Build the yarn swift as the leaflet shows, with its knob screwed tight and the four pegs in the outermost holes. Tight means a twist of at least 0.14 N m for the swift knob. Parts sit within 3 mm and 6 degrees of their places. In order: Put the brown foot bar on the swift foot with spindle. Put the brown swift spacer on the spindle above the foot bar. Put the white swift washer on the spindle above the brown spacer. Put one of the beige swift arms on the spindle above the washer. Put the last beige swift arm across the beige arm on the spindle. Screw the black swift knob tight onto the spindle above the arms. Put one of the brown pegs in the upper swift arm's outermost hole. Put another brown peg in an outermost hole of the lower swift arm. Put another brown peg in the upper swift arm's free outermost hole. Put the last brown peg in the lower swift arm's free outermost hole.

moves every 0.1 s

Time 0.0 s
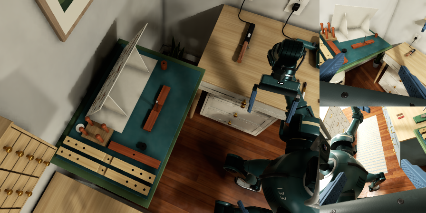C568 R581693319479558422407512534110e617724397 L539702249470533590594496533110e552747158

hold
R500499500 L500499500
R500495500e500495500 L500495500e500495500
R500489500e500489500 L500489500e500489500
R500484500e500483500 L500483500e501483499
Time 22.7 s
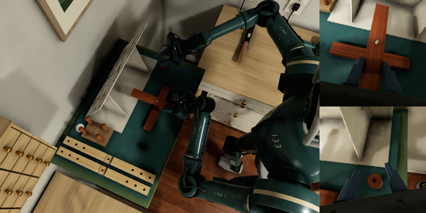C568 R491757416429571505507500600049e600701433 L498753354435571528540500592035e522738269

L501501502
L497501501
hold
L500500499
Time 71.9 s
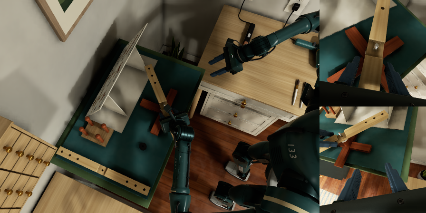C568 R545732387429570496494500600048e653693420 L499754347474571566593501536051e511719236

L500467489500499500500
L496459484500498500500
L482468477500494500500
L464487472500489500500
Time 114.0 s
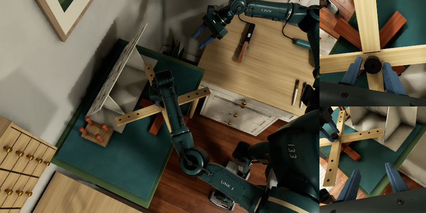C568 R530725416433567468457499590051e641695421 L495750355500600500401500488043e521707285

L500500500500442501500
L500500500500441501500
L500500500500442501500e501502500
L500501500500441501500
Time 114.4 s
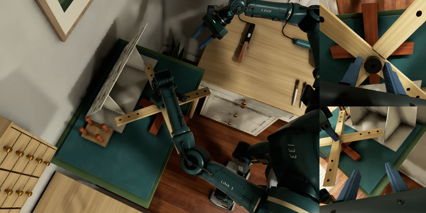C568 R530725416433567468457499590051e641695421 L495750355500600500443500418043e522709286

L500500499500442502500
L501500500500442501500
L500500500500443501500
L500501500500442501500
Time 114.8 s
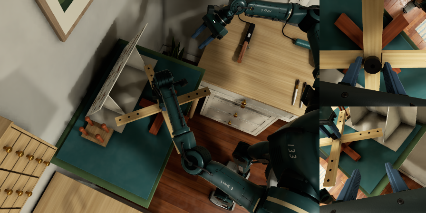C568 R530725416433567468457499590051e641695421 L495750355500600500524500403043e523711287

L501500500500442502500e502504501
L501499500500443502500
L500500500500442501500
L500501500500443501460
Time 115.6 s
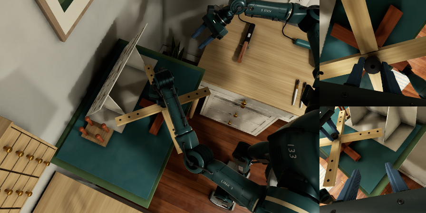C568 R530725416433567468457499590051e641695421 L495750355500600500599500486033e525714289

L500501500500519500500
L500502500500541499500
L500502500500555499500
L500502500500559498500e495494496
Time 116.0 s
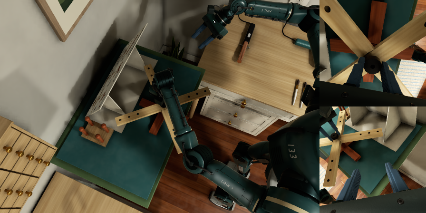C568 R530725416433567468457499590051e641695421 L495750355500600500581500441032e524713288

L500502500500559498500
L500502500500559498500
L500502500500558498500
L500502500499558498500
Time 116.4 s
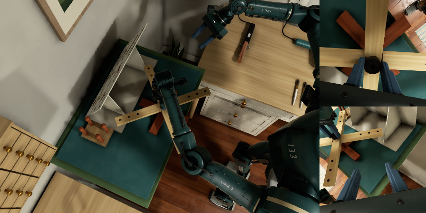C568 R530725416433567468457499590051e641695421 L495750355500600500510500400032e522711287

L500502500499558499500
L501502500500558499500e495494497
L501502500499559498500
L500502500499558498500
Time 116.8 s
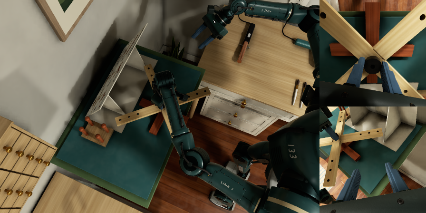C568 R530725416433567468457499590051e641695421 L495750355500600500432500427032e521709286

L500502500499558498500
L500502500500559498500
L501502500500558498500
L501502500500558498500
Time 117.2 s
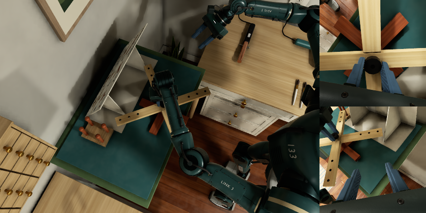C568 R530725416433567468457499590051e641695421 L495750355500600500400500502032e520707285

L501502500499558498500
L501502500499559498500
L501502500499558498500e499495499
L501502499499558498500
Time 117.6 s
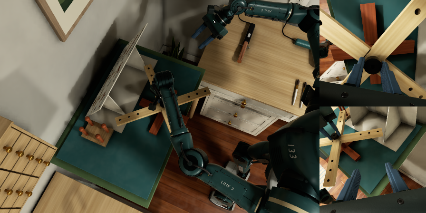C568 R530725416433567468457499590051e641695421 L495750355499600501435499576032e520706284

L501502500499558498500
L501502500498558498500
L501502500498558499500
L501502499499559499500
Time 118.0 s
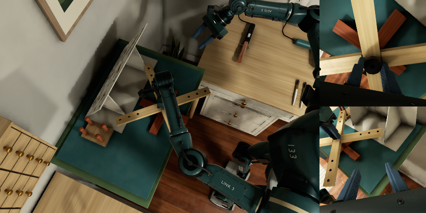C568 R530725416433567468457499590051e641695421 L495750355500600501513499599032e519704284

L500502499499559499500e498494500
L500502500498557499500
L500502500498539499500
L500502500499516500500
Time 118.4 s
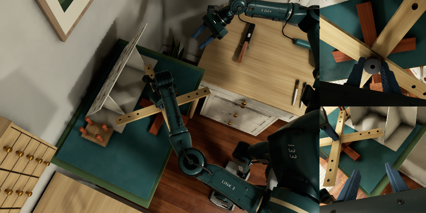C568 R530725416433567468457499590051e641695421 L495750355500600500577500564032e519702284

hold
hold
L500502500499500500514
L500502500499500500511
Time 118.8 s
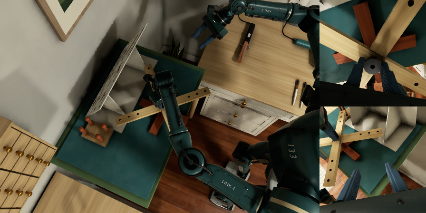C568 R530725416433567468457499590051e641695421 L495750355500600500579500561037e519703284

L500501500
hold
L500499500500491500500
L500499500501469501500
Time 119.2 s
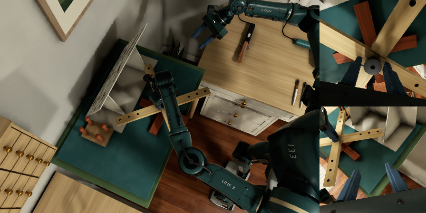C568 R530725416433567468457499590051e641695421 L495750355500600500576500565043e519703284

L500500500501451501500
L500500500500444501500
L500499500500441501500
L500499500500442501500e500500500
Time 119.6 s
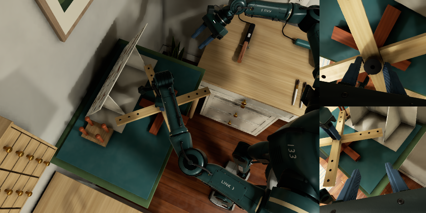C568 R530725416433567468457499590051e641695421 L495750355500600500510500600043e519704284

L500499500500442501500
L500499500500442501500
L501500500500442501500
L500500500500442501500
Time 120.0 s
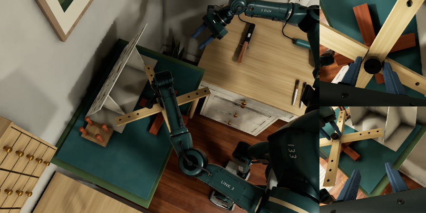C568 R530725416433567468457499590051e641695421 L495750355500600500432500573043e520706284

L500500500500443501500
L500500500500442501500e501502502
L500501500500441501500
L500500500500442501500
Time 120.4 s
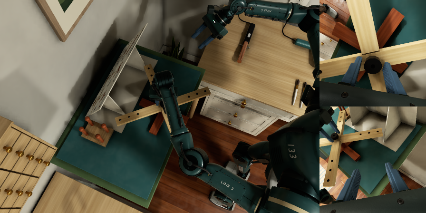C568 R530725416433567468457499590051e641695421 L495750355500600500400500498043e520707285

L500500500500442501500
L500500500500443501500
L500500500500443501500e501502502
L501500500500443501500
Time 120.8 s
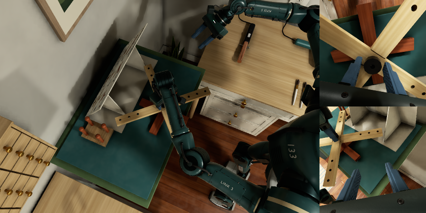C568 R530725416433567468457499590051e641695421 L495750355500600500434500425043e521709286

L500500500500441501500
L500501500500441501500
L500500500500442501500
L500500500500441501500
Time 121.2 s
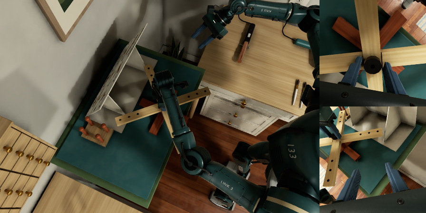C568 R530725416433567468457499590051e641695421 L495750355500600500513500401043e522711287

L500500500500443501500e502503502
L500500500499442501500
L500500500500441502500
L501500500500441502500
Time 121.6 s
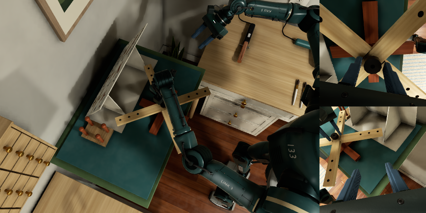C568 R530725416433567468457499590051e641695421 L495750355500600500583500444043e524713288

L500500500500451501460
L500500500500473500460
L500501500500492500460
hold
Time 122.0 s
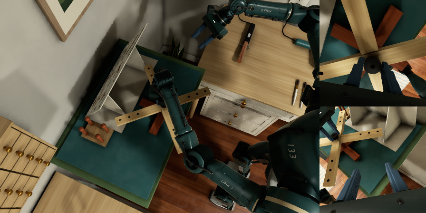C568 R530725416433567468457499590051e641695421 L495750355500600500599500486033e525714289

L500501500500509500500
L500502500500530500500e496496497
L500503500500549499500
L500503500500558499500
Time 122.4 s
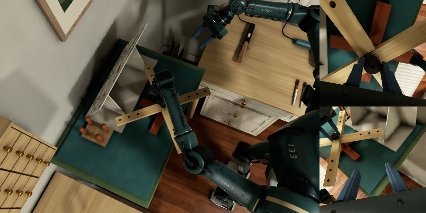C568 R530725416433567468457499590051e641695421 L495750355500600500587500450033e524713288

L500503500500559498500
L500503500500559498500
L500503500500558498500
L500503500499558498500
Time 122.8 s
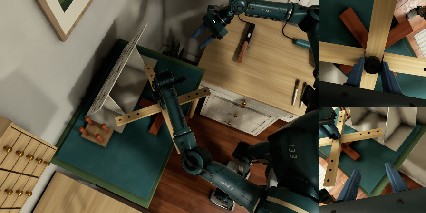C568 R530725416433567468457499590051e641695421 L495750355499600500521501402033e523711287

L500503500499559498500e496493497
L501503499499559498500
L501503499499559498500
L500503500499559498500
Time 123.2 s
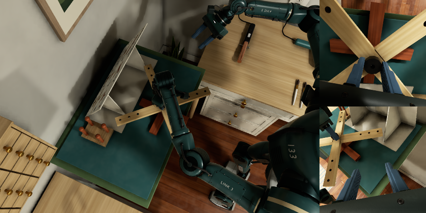C568 R530725416433567468457499590051e641695421 L495750355500600501441501419033e521709285

L500503500499559499500
L500503500499559499500
L500503500499559499500
L500503500499559499500
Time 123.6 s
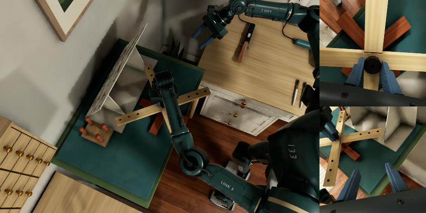C568 R530725416433567468457499590051e641695421 L495750355500600500400500491033e520708285

L500503500499559498500
L500503500499560498500e498492499
L501503500499558499500
L501503500499559498500
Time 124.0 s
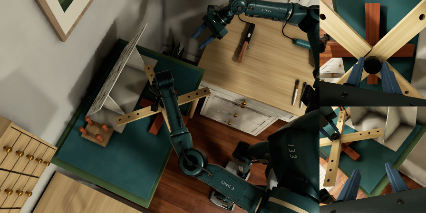C568 R530725416433567468457499590051e641695421 L495750355499600501427499568033e519705284

L501503500499558498500
L501503500499559498500
L501503499499559498500
L501503499498559498500
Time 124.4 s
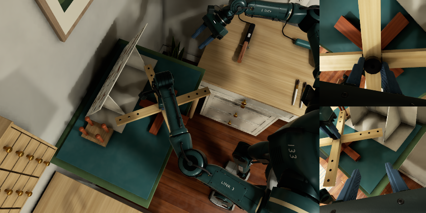C568 R530725416433567468457499590051e641695421 L495750355500600501502499600033e519704284

L501503499498559499500
L500503500498559499500
L500503500498550499500
L500503500499529500500
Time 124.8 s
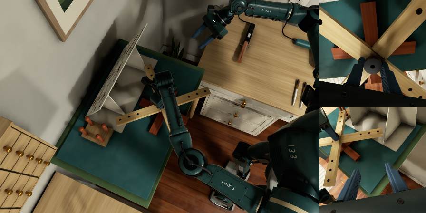C568 R530725416433567468457499590051e641695421 L495750355500600501573499568033e519703284

L500503499499510500500
hold
hold
L500500500500500500500
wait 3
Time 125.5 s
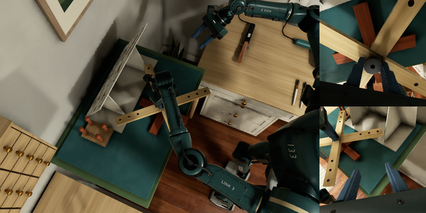C568 R530725416433567468457499590051e641695421 L495750355500600501579499562033e519703284

L500500500500500500514
L500500500500500500510
hold
hold
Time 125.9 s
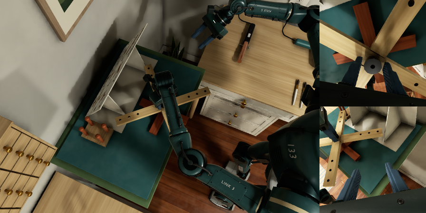C568 R530725416433567468457499590051e641695421 L495750355500600501579499562043e519703284

L500500500499495500500
L500501500499475501500
L500501500500456501500
L500501500500446501500
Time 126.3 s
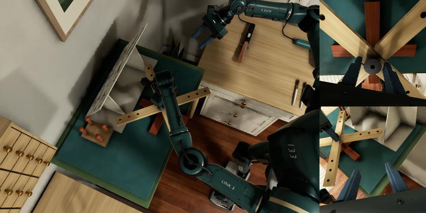C568 R530725416433567468457499590051e641695421 L495750355500600500554500584043e519704284

L500500499500444501500
L500500500500443501500
L500500500500443501500e500500500
L500499500500444501500
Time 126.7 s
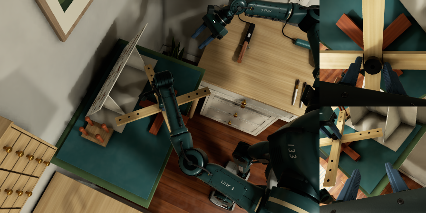C568 R530725416433567468457499590051e641695421 L495751355501600500476500597043e520705285

L500499500500444502500
L500500500500444501500
L500501500500444501500
L500501499500443501500
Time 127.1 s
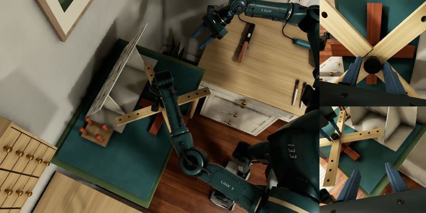C568 R530725416433567468457499590051e641695421 L495750355500600500413500549043e520707285

L500500500500444501500
L500500500500444501500
L501500500500444501500e501502501
L501500500500443501500
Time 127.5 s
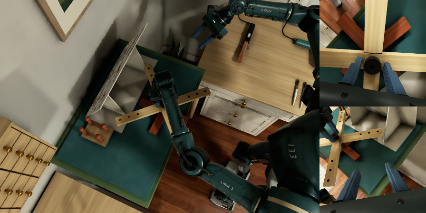C568 R530725416433567468457499590051e641695421 L495750355500600500404500471043e521709286

L500500500500443501500
L500501500500444501500
L500500500500443501500
L500500500500444501500
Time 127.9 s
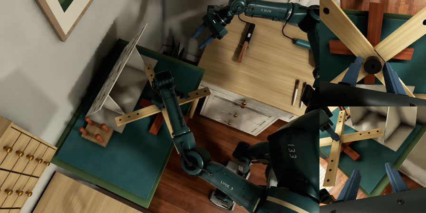C568 R530725416433567468457499590051e641695421 L495750355500600500457500410043e522711286

L500500500500444501500
L500500500500444501500e502503502
L501500500500450501460
L500500500500469501460
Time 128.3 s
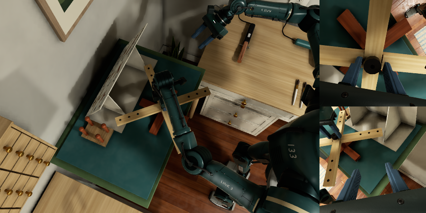C568 R530725416433567468457499590051e641695421 L495750355500600500533500406038e523713287

L500500500500489500462
hold
L500501500500505500500
L500502500500526500500
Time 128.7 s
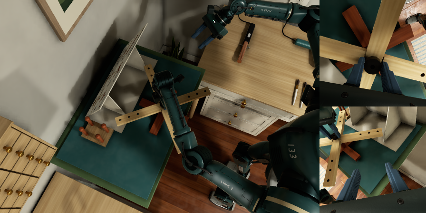C568 R530725416433567468457499590051e641695421 L495750355500600500540500408033e524713287

L500503500500546499500
L500503500500556499500
L500503500500558499500
L500503500500558498500
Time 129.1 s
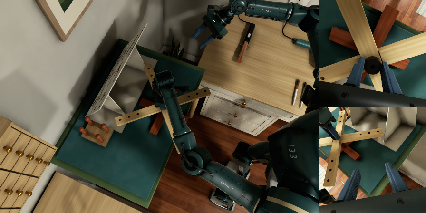C568 R530725416433567468457499590051e641695421 L495750355499600500469500405033e523712286

L500503500499558498500
L500503500499558498500e497493498
L500503500500559498500
L500503501500558498500
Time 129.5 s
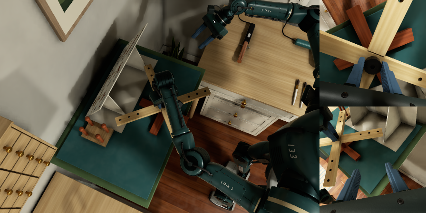C568 R530725416433567468457499590051e641695421 L495750355500600500409500459033e521709286

L500503501500558498500
L501503501500558498500
L501503500500559498500
L501503500499559498500
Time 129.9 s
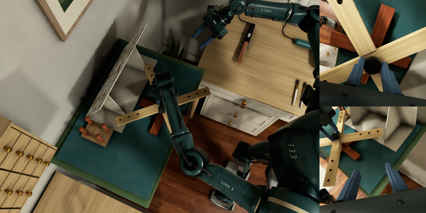C568 R530725416433567468457499590051e641695421 L494750355500600500408499540032e520708285

L501503500499558498500
L501503500499559498500e498494500
L501503500499558498500
L501503500499559498500
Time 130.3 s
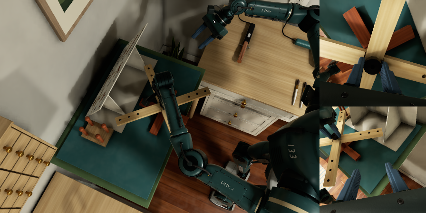C568 R530725416433567468457499590051e641696421 L494751355500600501468499595032e519706284

L501503500499553499500
L501502500499533499500
L501502500498512499500
hold
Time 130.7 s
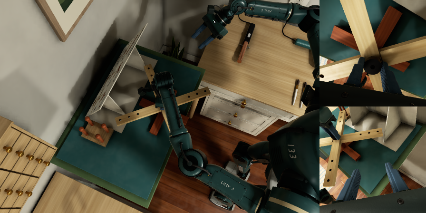C568 R530725416433567468457499590051e641695421 L494751355500600501517499599032e519705284

L501502500499501500500
hold
hold
L501503500499506500500
